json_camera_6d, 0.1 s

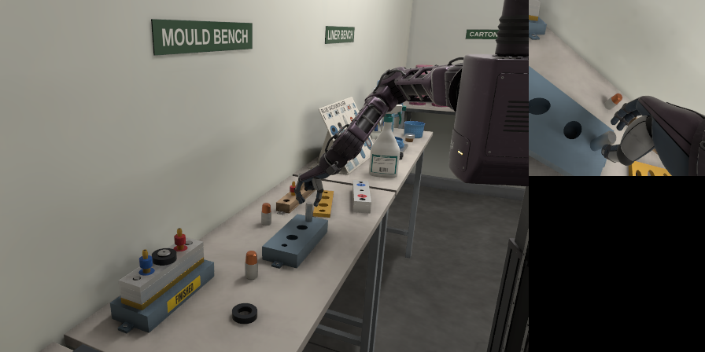R 127 72 1237, -1 94 34, -85 -18 49, 31, tips 13 17 104, 20 61 105, 5 61 105, -9 35 52, -18 33 47. Base. Camera 559, 0 -95 -32
{"arm": {"position": [0.127, 0.072, 1.237], "rotation": [-0.519, 0.280, -0.807, -0.855, -0.185, 0.486], "gripper": 0.031, "thumb": [0.013, 0.017, 0.104], "index": [0.020, 0.061, 0.105], "middle": [0.005, 0.061, 0.105], "ring": [-0.009, 0.035, 0.052], "little": [-0.018, 0.033, 0.047]}, "base": [0.000, 0.000, 0.000]}

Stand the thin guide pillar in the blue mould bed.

{"arm": {"position": [0.126, 0.047, 1.263], "rotation": [-0.528, 0.278, -0.803, -0.849, -0.186, 0.494], "gripper": 0.030, "thumb": [0.013, 0.018, 0.104], "index": [0.020, 0.061, 0.105], "middle": [0.005, 0.061, 0.105], "ring": [-0.009, 0.035, 0.053], "little": [-0.018, 0.033, 0.049]}, "base": [0.000, 0.000, 0.000]}
